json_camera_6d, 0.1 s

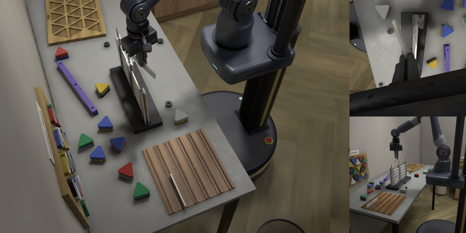R -111 -187 1202, 2 58 82, -77 53 -36, 4. Base. Camera 1167, -1 -57 -82
{"arm": {"position": [-0.111, -0.187, 1.202], "rotation": [0.635, 0.625, -0.455, -0.773, 0.526, -0.356], "gripper": 0.004}, "base": [0.000, 0.000, 0.000]}

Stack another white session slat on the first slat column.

{"arm": {"position": [-0.126, -0.189, 1.202], "rotation": [0.506, 0.699, -0.505, -0.862, 0.421, -0.280], "gripper": 0.000}, "base": [0.000, 0.000, 0.000]}
